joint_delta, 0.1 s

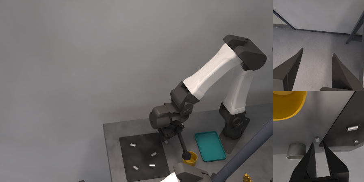R joints 54 -5 134 43 122 76, 247 -132 870, 49 -21 -84, 40 91 1, 24. L joints -44 -33 149 40 50 93, 301 335 966, 68 -24 -69, -63 -67 -39, 75. Camera -229 838 2112, 38 -62 -68, -85 -52 0

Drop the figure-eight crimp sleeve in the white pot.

R500506510487500500500
